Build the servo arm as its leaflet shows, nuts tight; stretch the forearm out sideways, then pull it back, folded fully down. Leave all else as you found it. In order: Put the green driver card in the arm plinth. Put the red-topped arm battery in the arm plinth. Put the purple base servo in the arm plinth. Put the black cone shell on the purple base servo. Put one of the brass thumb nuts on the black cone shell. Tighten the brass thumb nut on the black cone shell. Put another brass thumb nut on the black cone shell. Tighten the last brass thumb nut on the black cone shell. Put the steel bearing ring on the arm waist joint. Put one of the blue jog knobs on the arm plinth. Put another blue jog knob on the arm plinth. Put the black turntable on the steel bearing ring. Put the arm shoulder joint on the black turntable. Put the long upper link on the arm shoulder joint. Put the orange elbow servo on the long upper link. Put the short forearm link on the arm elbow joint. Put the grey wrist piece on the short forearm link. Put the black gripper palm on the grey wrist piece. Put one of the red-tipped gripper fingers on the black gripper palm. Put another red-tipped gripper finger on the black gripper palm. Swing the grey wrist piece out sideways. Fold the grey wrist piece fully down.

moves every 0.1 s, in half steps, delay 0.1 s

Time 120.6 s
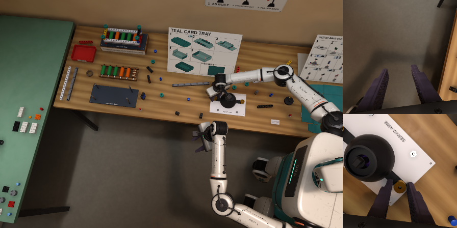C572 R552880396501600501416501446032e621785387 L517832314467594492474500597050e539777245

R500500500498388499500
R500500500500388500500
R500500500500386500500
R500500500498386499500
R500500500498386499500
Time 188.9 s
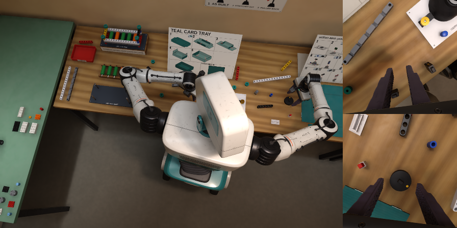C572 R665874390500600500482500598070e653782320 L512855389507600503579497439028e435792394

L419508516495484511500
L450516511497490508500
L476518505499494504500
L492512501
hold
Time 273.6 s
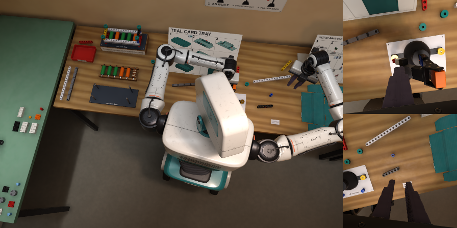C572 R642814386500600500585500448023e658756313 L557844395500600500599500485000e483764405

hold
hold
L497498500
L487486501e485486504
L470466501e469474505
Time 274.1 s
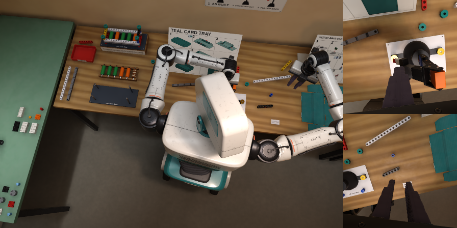C572 R642814386500600500585500448023e658756313 L556843395500600500599500485000e482763405

L452444498500500500540e454464506
L436428493500500500540e435460505
L425418488500500500540e421454500
L420416484499500502540
L425420485499500502540
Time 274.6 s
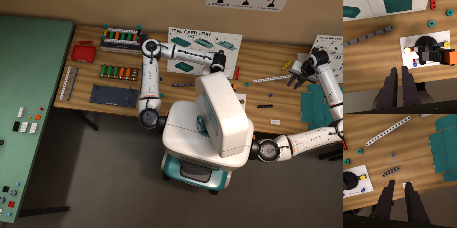C572 R642814386500600500585500448023e658756313 L541825394501600501599499485021e468754406

L443438491499500502538
L463460493
L482482497
L494496498
hold
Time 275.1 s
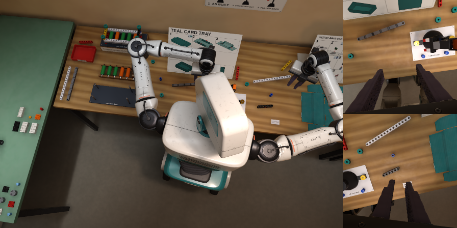C572 R642814386500600500585500448023e658756313 L529813392501600501599499485070e455748404

L500500500
hold
hold
hold
hold
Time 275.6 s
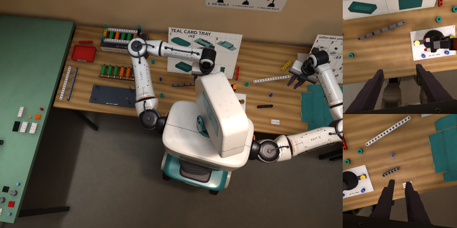C572 R642814386500600500585500448023e658756313 L529813392500600501599500485070e455748404

hold
hold
hold
hold
hold
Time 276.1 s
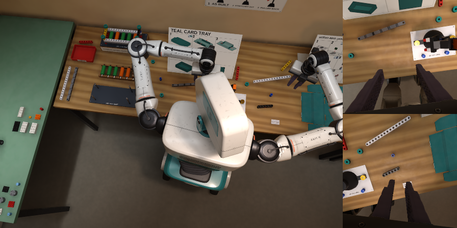C572 R642814386500600500585500448023e658756313 L529813392500600501599500485070e455748404

done
